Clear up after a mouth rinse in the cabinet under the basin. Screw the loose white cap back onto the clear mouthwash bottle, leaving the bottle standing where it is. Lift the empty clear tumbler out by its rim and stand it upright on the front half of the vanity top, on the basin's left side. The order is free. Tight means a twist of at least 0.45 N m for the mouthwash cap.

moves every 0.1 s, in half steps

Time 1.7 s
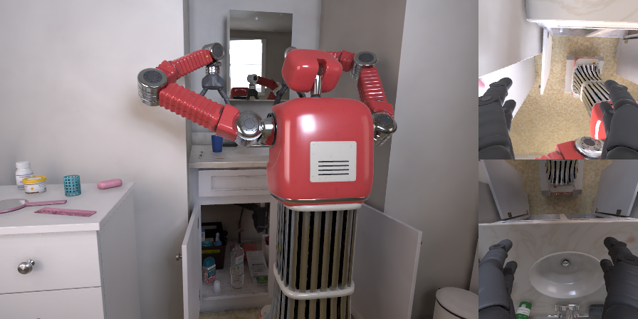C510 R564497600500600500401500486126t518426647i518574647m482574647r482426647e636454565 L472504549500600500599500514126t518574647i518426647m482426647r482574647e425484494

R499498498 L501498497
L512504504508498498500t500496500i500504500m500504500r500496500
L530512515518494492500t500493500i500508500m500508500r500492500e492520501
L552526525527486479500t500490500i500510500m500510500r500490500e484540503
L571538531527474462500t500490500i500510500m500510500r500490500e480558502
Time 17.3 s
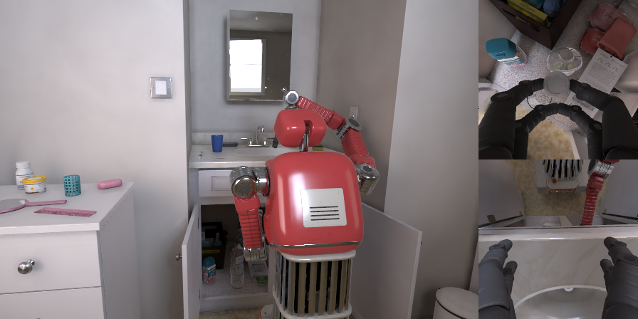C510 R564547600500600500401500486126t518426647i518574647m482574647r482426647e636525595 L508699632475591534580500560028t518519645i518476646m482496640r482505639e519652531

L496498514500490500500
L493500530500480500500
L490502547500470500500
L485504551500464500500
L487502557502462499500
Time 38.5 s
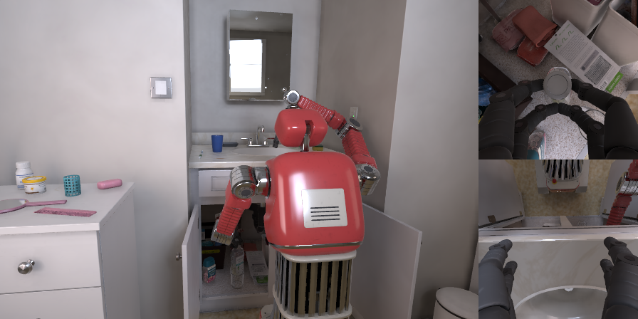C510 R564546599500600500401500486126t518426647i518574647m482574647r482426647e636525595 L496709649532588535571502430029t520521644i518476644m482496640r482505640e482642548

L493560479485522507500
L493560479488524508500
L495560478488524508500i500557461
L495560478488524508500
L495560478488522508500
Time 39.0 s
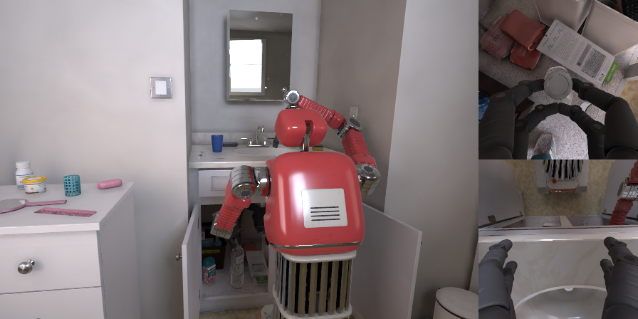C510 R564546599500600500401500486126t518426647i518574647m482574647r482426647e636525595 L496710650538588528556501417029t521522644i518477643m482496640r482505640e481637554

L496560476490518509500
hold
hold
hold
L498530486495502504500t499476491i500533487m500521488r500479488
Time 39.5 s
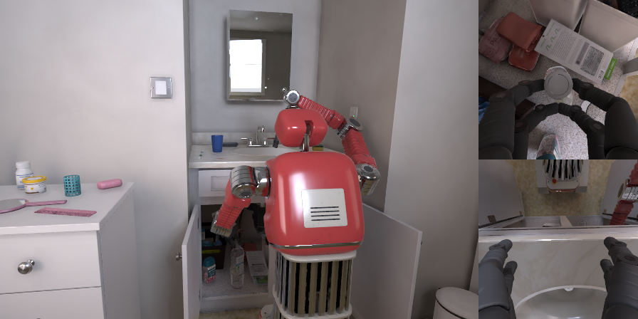C510 R564546599500600500401500486126t518426647i518574647m482574647r482426647e636525595 L495710650539588526553502415029t521522644i518477643m482496640r482505640e481636556

L499504496498500501500t500501500i500501501m500501500r500499500
L500500500501500502500m500501500r500499500
Li500500499m500500499r500500499
Lt500499500i500500499m500500499
Li500500499m500500499r500500499
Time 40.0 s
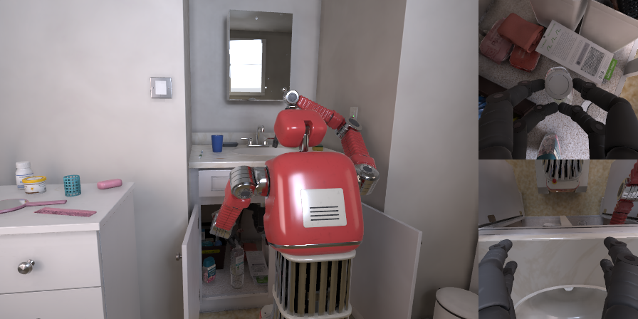C510 R564546600500600500401500486126t518426647i518574647m482574647r482426647e636525595 L495709650539588527553502415034t521525645i518475644m482493641r482507641e481637555

Lt500504500i500497500m500496500r500504500
L501500497498498501500t499509501i500492502m500486503r500514503
L499494492500488500500t498511501i500490503m500480505r500520505
L499486484500476500500t498506502i500493503m500481505r500518505
L495482472500464500500t499501501i500498501m500487503r500512503e488538437
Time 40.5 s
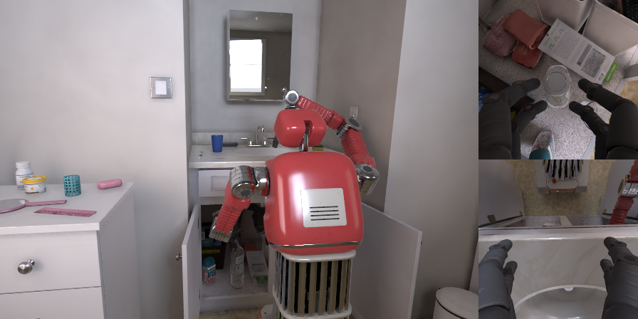C510 R564546600500600500401500486126t518426647i518574647m482574647r482426647e636525595 L495707648536588531562502422054t519535646i518466647m482474646r482527646e480639551

L497476472500458500500t499498500i500502500m500493501r500506501e491538435
L498474469500456500500t499497500
L498474469499454498500t500497500i500502500m500498500r500502500
L498474469499452498500
L503480465500450500500t500499500
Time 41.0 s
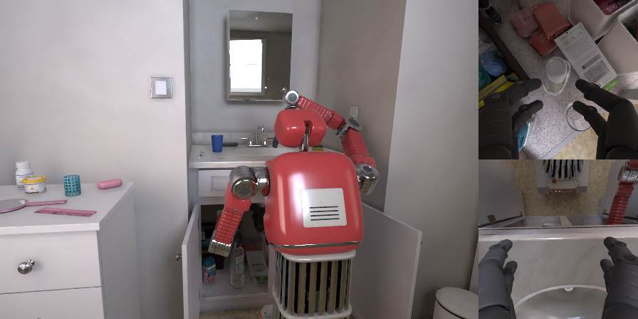C510 R564546600500600500401500486126t518426647i518574647m482574647r482426647e636525595 L494701641521588542588502453047t519531646i518468646m482469646r482531646e481648535

L520496453496450501500
L538516437491446499500
L548540429489446499500
L548560434491450499500
L544570441492458501500
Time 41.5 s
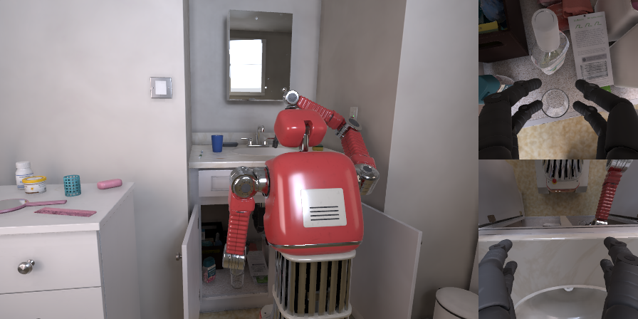C510 R564546600500600500401500486126t518426647i518574647m482574647r482426647e636525595 L503710625502591541600500496047t518531646i518468646m482469646r482531646e496656520

L536566450492464501500
L528550463494474500500
L520536472496482499500
L510518486498490501500
hold
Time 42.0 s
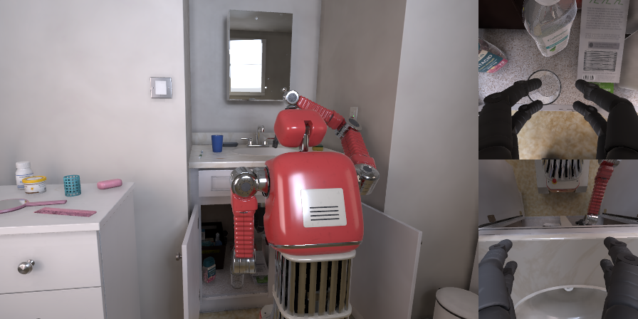C510 R564546600500600500401500486126t518426647i518574647m482574647r482426647e636525595 L508720618495593537599500514047t518531646i518468646m482469646r482531646e507657515

hold
hold
L499514504t500497500i500503500m500503500r500497500
L499534509t500494500i500507500m500507500r500494500
L501552510t500494500i500510500m500505500r500496500e492496521
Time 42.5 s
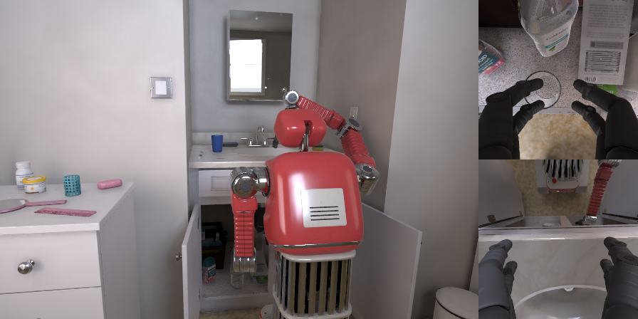C510 R564546600500600500401500486126t518426647i518574647m482574647r482426647e636525595 L508725620495593537599500514039t518527646i518472646m482473646r482528646e507657516

L501560508t500496500i500505500m500505500r500496500
L500558506t500496500i500504500m500505500r500496500
L501550502t500496500i500502500r500496500
L500538500t500499500m500501500r500499500
L499532498t500491497i500514496m500513496r500487496
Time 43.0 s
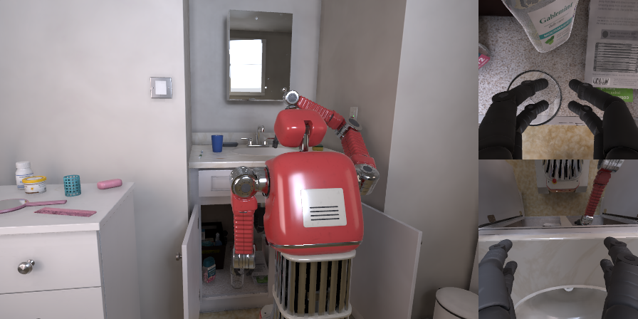C510 R564546600500600500401500486126t518426647i518574647m482574647r482426647e636525595 L508738621495593537599500514028t518522646i518478646m482478646r482523646e507656521

L501518497t500499500i500501500m500501500r500499500
Lt500497499i500504499m500505499r500496499
L500496500t500504502i500494502m500495502r500504502
Lm500496501
hold
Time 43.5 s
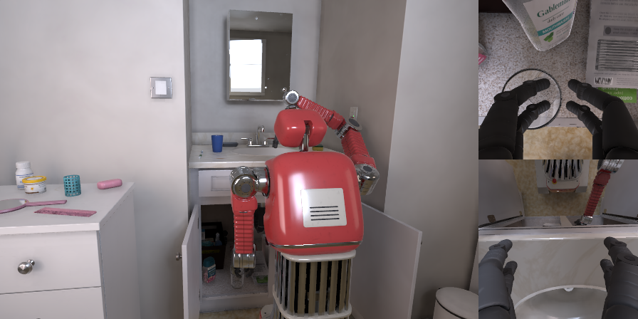C510 R564546600500600500401500486126t518426647i518574647m482574647r482426647e636525595 L508740621495593537599500514025t518521647i518480646m482480646r482521646e507656522

hold
Lt500496500i500503500m500503500r500497500
Lt500495500i500505500m500504500r500496500
Lt500495500m500504500r500496500
Lt500495500i500505500m500504500r500496500
Lt500495500i500505500m500504500r500496500
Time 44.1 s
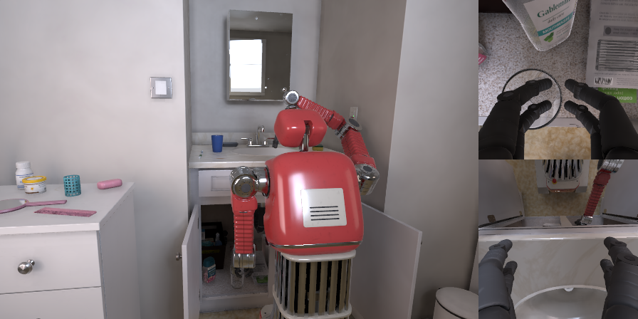C510 R564546600500600500401500486126t518426647i518574647m482574647r482426647e636525595 L508740621495593537599500514016t518516647i518484647m482483646r482517646e507656522

Lt500495500i500505500m500504500r500496500
Lt500495500i500505500m500504500r500496500
Lt500495500i500500499m500504500r500496500
Lt500495500i500499500m500504500r500495500
Lt500497500m500504500r500495500
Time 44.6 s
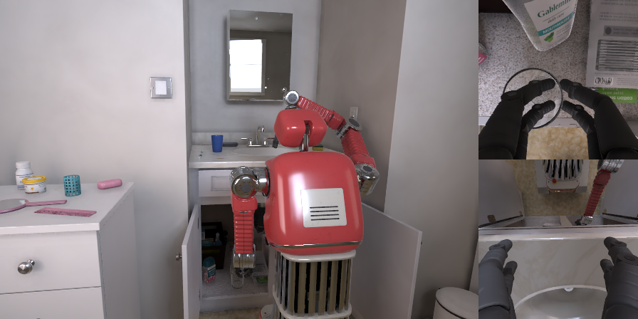C510 R564547600500600500401500486126t518426647i518574647m482574647r482426647e636525595 L508740621495593537599500514005t518509647i518487646m482489646r482511646e507656522

Lt500500499m500504500r500495500
Lm500499500r500495500
Lt500490496i500512495m500512495r500489495
Lt500474486i500535480m500534479r500467478
Lt500464473i500549460m500549458r500454457
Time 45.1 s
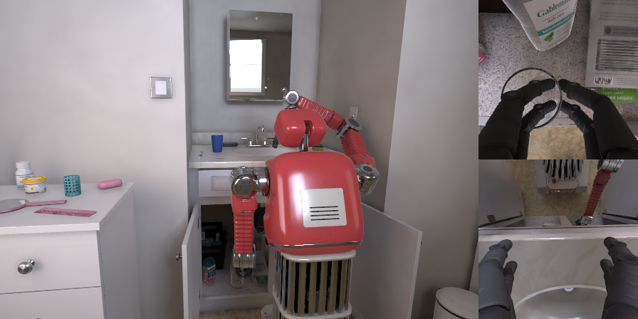C510 R564547600500600500401500486126t518426647i518574647m482574647r482426647e636525595 L508740621495593537599500514002t518506646i518488646m482491646r482506646e507656522

Lt500468477i500545465m500544464r500458464
Lr500459466
Lt500465473i500548459m500547458r500457461
L499490496t500463469i500551452m500550452r500454455
L499472492
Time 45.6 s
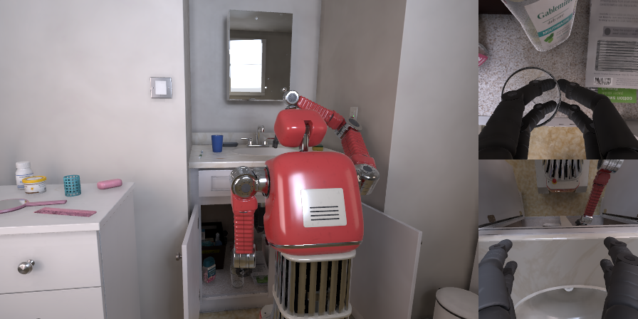C510 R564547600500600500401500486126t518426647i518574647m482574647r482426647e636525595 L508739621494593537599501514000t519504645i518488646m482491646r482504644e507656522

L501448483t499463470r500454456
L497428472501502497500t499467474i500550456m500549456r500455460
L489418453500506500500m500549455r500455459e483510434
L483424436500508500500t500465472i500552452m500551451r500454456e473508423
L479430423500510500500m500551450
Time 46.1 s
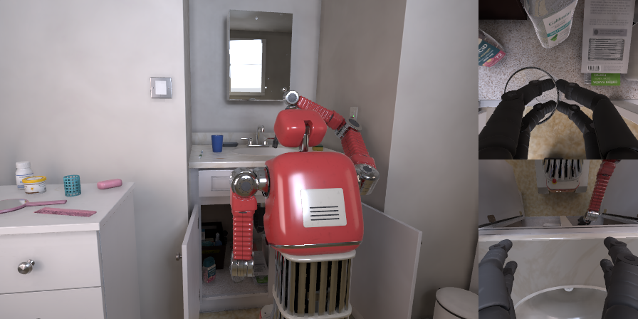C510 R564547600500600500401500486126t518426647i518574647m482574647r482426647e636525595 L506723611496593537599500511000t519503644i518488646m482491646r482505644e504658508

L477438417500510500500
L474440414501510502500t499465472i500552451m500551451
L473442412501510502500
L475442416500510500500e461484418
L475442416498512501500
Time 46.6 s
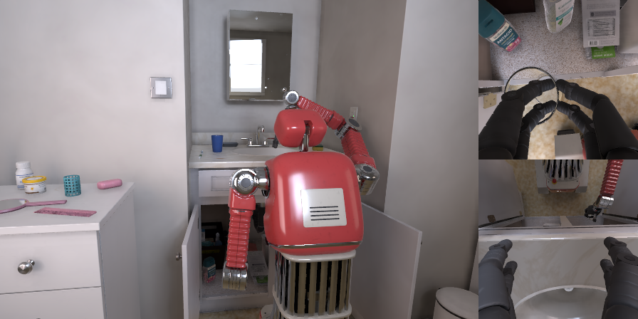C510 R564547600500600500401500486126t518426647i518574647m482574647r482426647e636525595 L500709590500593538600500502000t519503644i518488646m482491646r482505644e496656486

L475444418498512501500
L480448425500510500500
L482458439500506500500r500454457
L485468454501506502500
L491480473
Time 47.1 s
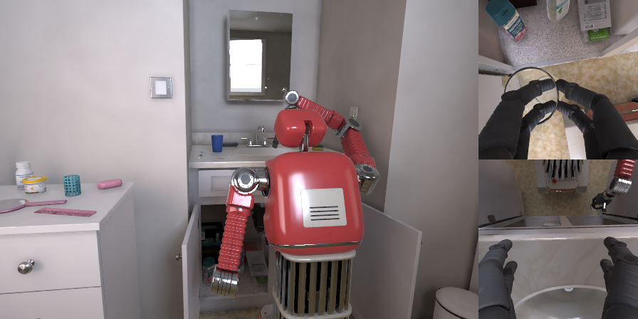C510 R564547600500600500401500486126t518426647i518574647m482574647r482426647e636525595 L495698573503593537600500494000t519503644i518488646m482491646r482505644e488650469

L496488487
hold
hold
hold
R501496497 L500494500t499466473i500552450m500551450r500454458
R501490496 L500490500
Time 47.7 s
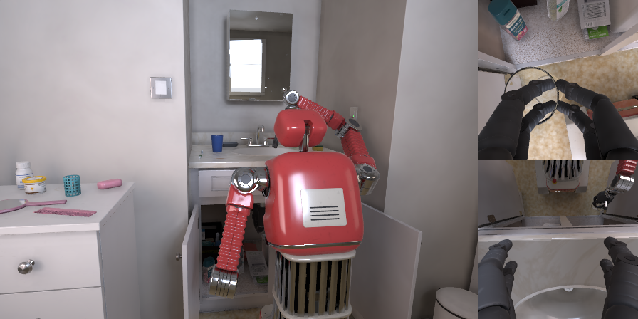C510 R564546600500600500401500486126t518426647i518574647m482574647r482426647e636525595 L494696571503593537600500493000t519503644i518488646m482491646r482505644e488649467

R501482496e500486494 L501482502e509492501
R501474496502500499500e501476491 L501474502e517482501
R501466496e503468489 L501466502e521476499
R501464496e501466489 L499464498e518472498
R499458498e500460487 L500456500e516466499
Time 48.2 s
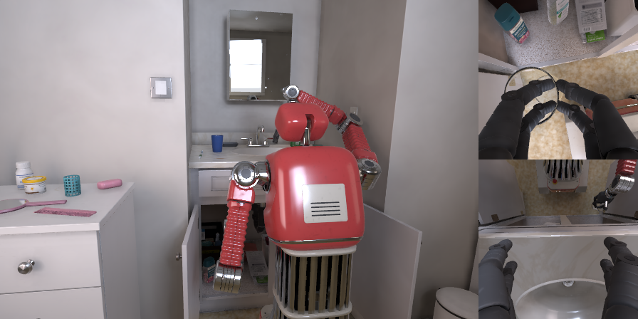C510 R564539599500600500401500486126t518426647i518574647m482574647r482426647e636519593 L494689572503593538600500493000t518503644i518488646m482491646r482505644e491645468

R501450496501500502500e501454485 L499448498r500455459e516462499
R499444498e499450484 L499442498503500501500e516460499
R499442498e495452485 L500440500e515464501
R499448498e495454485 L500446500e511464503
R501452497502500499500e498456486 L500450500e509462503
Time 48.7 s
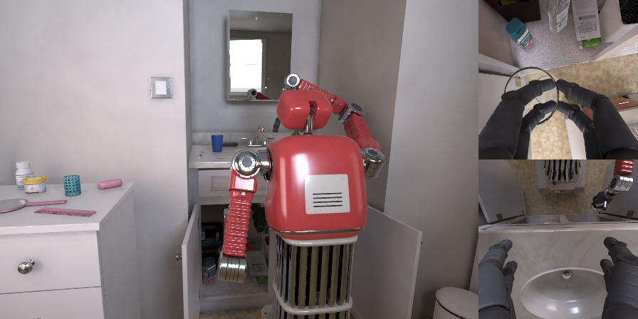C510 R564527599499600500401500486126t518426647i518574647m482574647r482426647e635507589 L494677572502592539600500493000t518503644i518488646m482491646r482505644e495636468

R501456497e500458487 L501456497e509462501
R501454497e498458488 L500454500e509462503
R499454498e498456488 L499452498e509462503
R501454497e498458488 L499452498e509460501
R501454497e498456488 L499452498i500552449m500551448r500455460e509460501
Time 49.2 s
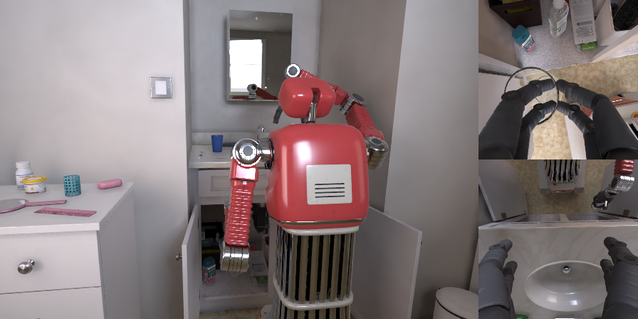C510 R564516599500600501401500486126t518426647i518574647m482574647r482426647e635496585 L494666572502592538600500493000t518503644i518488646m482491646r482505644e497626468

R502454499e499458490 L500454500e509460501
R500456500e499458490 L502456499e507460502
R499454498e498456488 L501452497e507460502
R499454498e498456488 L499450498e507460502
R501456497e499458490 L499452498e507460502
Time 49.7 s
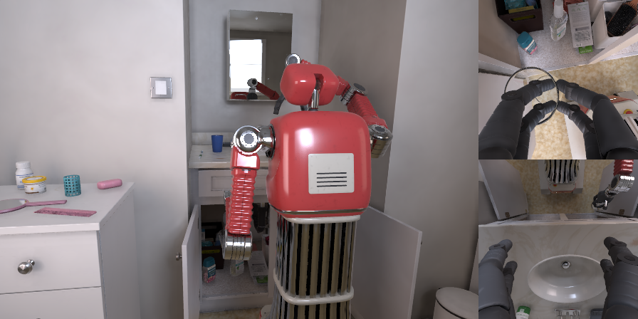C510 R564505599500600501401500486126t518426647i518574647m482574647r482426647e634484582 L494655572502592539600500493000t518503644i518488646m482491646r482505644e499616469

R501458497e499460492 L502456499e507460502
R499456498e499458490 L502456499e507458502
R499454498e497458490 L499456498r500455462e507458502
R499456498500500500500e498458492 L499454498e507458502
R500452500e497456490 L499450498e507458502
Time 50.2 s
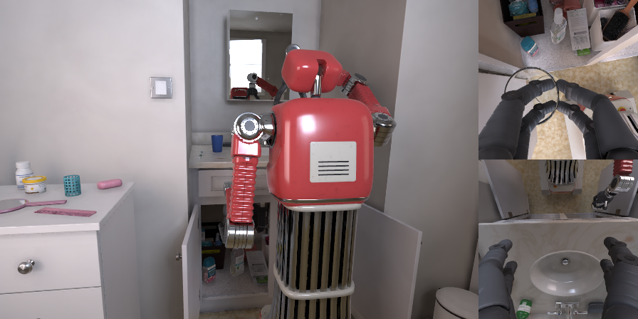C510 R564493599500600501401500486126t518426647i518574647m482574647r482426647e634474580 L494643572503592538600500493000t518503644i518488646m482491646r482505645e501605469

R502452499e497456490 L501450497e507458502
R501454497e499456492 L501454497e507458502
R501456497e499458492 L499454498e507458502
R500458500e498458494 L499456498e507458502
R500458500e498458494 L499456498e507458502
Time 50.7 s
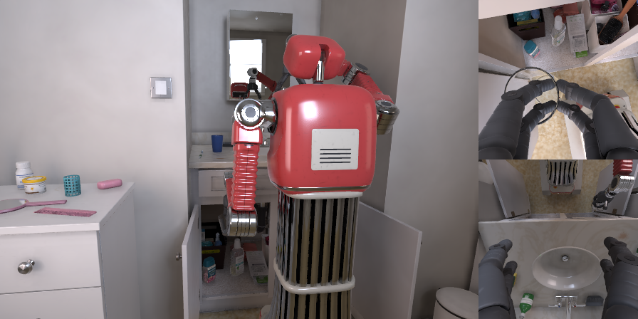C510 R564482599500600501401500486126t518426647i518574647m482574647r482426647e633463578 L494633572503592538600500493000t518503644i518488646m482491646r482505645e503595469

R499454498e498458492 L499454498498500501500e507458502
R501454497e500456494 L499452498e505456503
R501450497e498454492 L502448499e507456502
R502456499e498458494 L502452499e508456499
R500452500500500500500e496456495 L500450500e509456501
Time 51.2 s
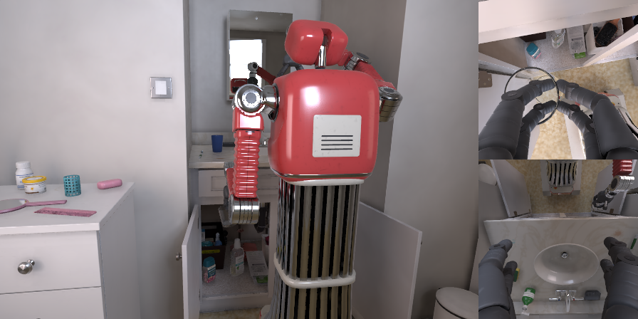C510 R564471599500600501401500486126t518426647i518574647m482574647r482426647e633451576 L494621571502593538600500493000t518503644i518488646m482491646r482505645e504584470

R500454500e498456494 L499452498e508454499
R499452498e498454494 L501450497t500466474i500552448m500551447r500456463e508454499
R499454498e498454494 L501452497e508454499
R499452498e498456494 L499452498e509456501
R500452500e498456494 L499450498e509456501
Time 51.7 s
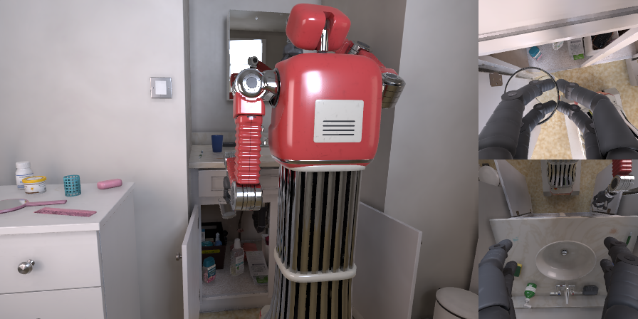C510 R564460600500600500401500486126t518426647i518574647m482574647r482426647e632440575 L494610571503593537600500493000t519503644i518488646m482491646r482505645e506572470

R501452497e499456496 L499452498e509456501
R501458497e499458498 L501456497e509458501
R499458498e499458498 L500456500e511458501
R500462500498500501500e499460498 L499460498e511458501
R500466500e502464499 L499466498e511458501
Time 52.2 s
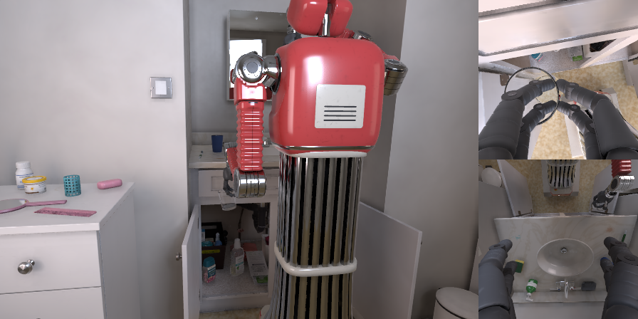C510 R564450600500600500401500486126t518426647i518574647m482574647r482426647e632429574 L494601571503593537600500493000t519503644i518488646m482491646r482505645e509561470

R502472499e503470501 L501470497e511464501
R501482497e503482501 L501478497e511478503
R501488497e500490500 L501486497e511490503
Le509498503
hold
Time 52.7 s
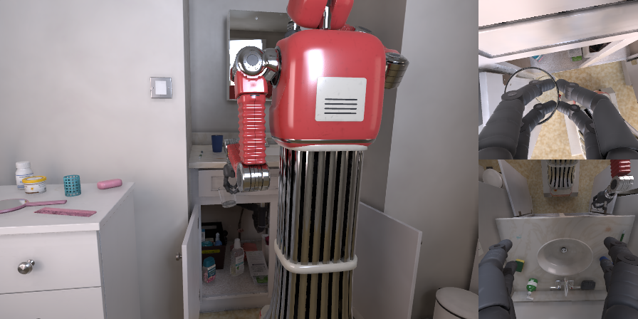C510 R564447600500600500401500486126t518426647i518574647m482574647r482426647e632425574 L494597571503593537600500493000t519503644i518488646m482491646r482505645e512556470

Lt499466474i500552446m500551446r501456464
R499494498
hold
R499494498 L500492500
R501484497e500486500 L500482500e498486501
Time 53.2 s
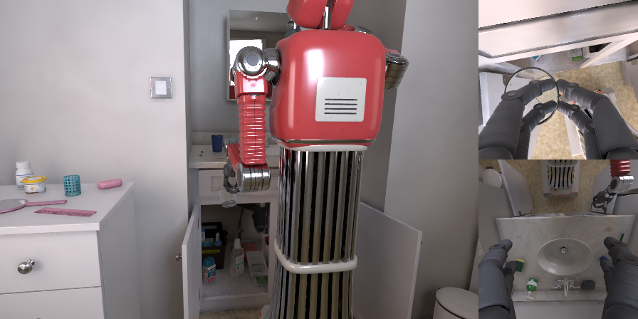C510 R564447600500600500401500486126t518426647i518574647m482574647r482426647e632425574 L494597571503593537600500493000t519503644i518488646m482491646r482505645e512556470

R501466497e501470497 L500466500e498470501
R501450496e499456496 L499450498e501458502
R501442496e494450496 L499440498e501456502
R499448498e497454497 L499444498t499466475r501456465e501456502
R500452500e499456498 L500450500e500456500
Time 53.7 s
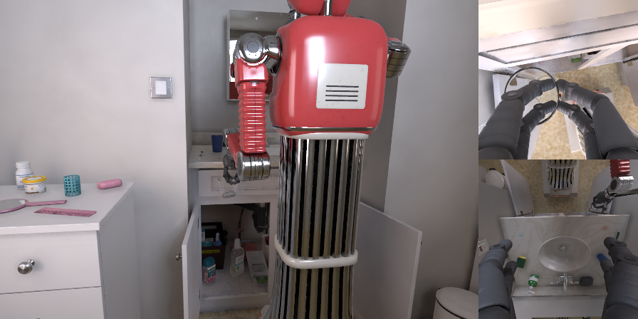C510 R564434600500600500401500486126t518426647i518574647m482574647r482426647e631414573 L494584571502593538600500493000t519503644i518488646m482491646r482505645e512547471

R500452500e499456498 L501452497e500456500
R501454497e499456498 L501454497e500456500
R501456497e500458500 L501454497e500456500
R501464497e505462503 L499462498e499456498
R502476499e505472503 L500474500e499466498
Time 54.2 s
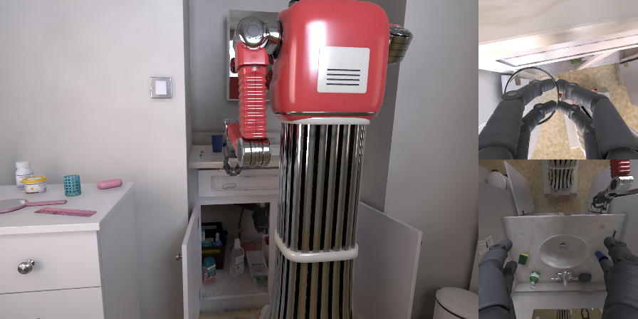C510 R564424600500600500401500486126t518426647i518574647m482574647r482426647e631403573 L494574571503593537600500493000t519503644i518488646m482491646r482505645e512535471

hold
L501496497
Lm501551445r501456466
hold
hold
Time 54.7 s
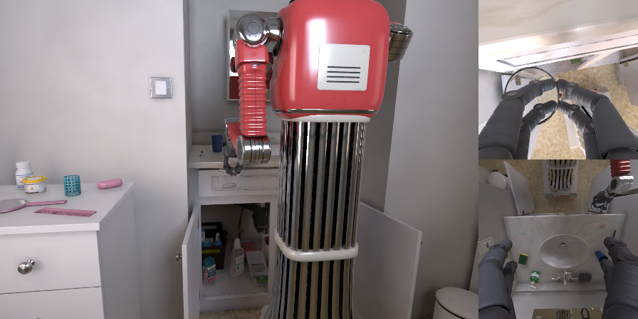C510 R564424600500600500401500486126t518426647i518574647m482574647r482426647e632402573 L494574571503593537600500493000t519504645i518489646m482491646r482505645e512534470

L499480498500498500500
L496460495502494499500
L494432494504490501500
L492408490504486501500
L489390493505482503500
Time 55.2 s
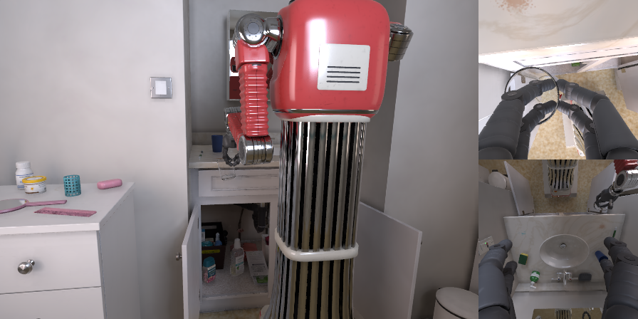C510 R564424600500600500401500486126t518426647i518574647m482574647r482426647e632402573 L493563570500592539600500499000t519504645i518489646m482491646r482505645e513534471

L487382500507480502500
L485392524505482503500e495500569
L479408553501484504500
L477436585498486507500
L477468602496490508500
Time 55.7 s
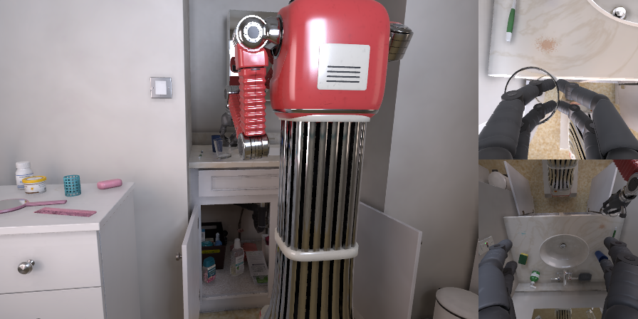C510 R564424600500600500401500486126t518426647i518574647m482574647r482426647e632402573 L488539582491591541599503515000t519504645i518489646m482491646r482505645e513533491

L478488612494494508500
L479496614494496508500
L479502608495498510500e473468591
L479504604497498509500e474466582
L484516581498498507500e483474558
